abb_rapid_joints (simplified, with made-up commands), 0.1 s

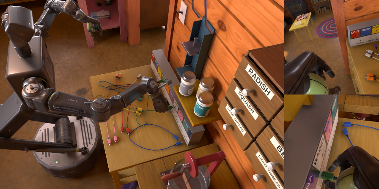R joints 86 32 -93 60 -122 75 -35, 700 -306 59, 56 25 -79, -7 -94 -34, 9, tips 14 31 123, 16 65 126, 7 45 63, -10 43 56, -22 42 51. L joints 90 71 -57 135 81 -87 84, 396 212 246, 8 -36 -93, -97 -23 0, 12, tips 15 -27 125, 15 -65 125, 6 -44 74, -10 -40 66, -21 -39 59. Torso joints 282. Base. Camera 325 -985 1125, 19 59 -78, 96 -29 1
T_ROB_R: MoveAbsJ [86.5,32.3,-93.0,60.1,-122.3,74.6,-35.5], v10, fine, tool0;
T_ROB_R: g_MoveTo 9.1;
T_ROB_R: Set_thumb [14.0,30.8,123.4];
T_ROB_R: Set_index [15.6,64.8,125.7];
T_ROB_R: Set_middle [6.9,44.9,62.8];
T_ROB_R: Set_ring [-9.8,43.0,55.8];
T_ROB_R: Set_little [-21.8,41.9,50.7];
T_ROB_L: MoveAbsJ [90.5,70.9,-57.5,134.6,80.8,-86.6,83.5], v10, fine, tool0;
T_ROB_L: g_MoveTo 11.9;
T_ROB_L: Set_thumb [15.3,-27.4,124.5];
T_ROB_L: Set_index [15.3,-65.0,125.3];
T_ROB_L: Set_middle [6.2,-43.7,74.4];
T_ROB_L: Set_ring [-9.6,-40.1,65.7];
T_ROB_L: Set_little [-21.3,-39.1,59.4];
Set_torso [282.1];
Set_base [0.0,0.0,0.0];

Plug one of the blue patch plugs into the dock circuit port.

T_ROB_R: MoveAbsJ [86.4,32.3,-93.0,60.1,-122.2,74.5,-35.5], v10, fine, tool0;
T_ROB_R: g_MoveTo 10.0;
T_ROB_R: Set_thumb [14.5,29.4,123.4];
T_ROB_R: Set_index [15.6,64.9,124.8];
T_ROB_R: Set_middle [6.9,43.4,68.9];
T_ROB_R: Set_ring [-9.8,41.5,59.9];
T_ROB_R: Set_little [-21.3,40.4,53.7];
T_ROB_L: g_MoveTo 12.0;
T_ROB_L: Set_thumb [15.3,-27.5,124.5];
T_ROB_L: Set_index [15.0,-65.5,125.3];
T_ROB_L: Set_middle [6.2,-43.6,74.4];
T_ROB_L: Set_little [-21.1,-39.1,59.5];
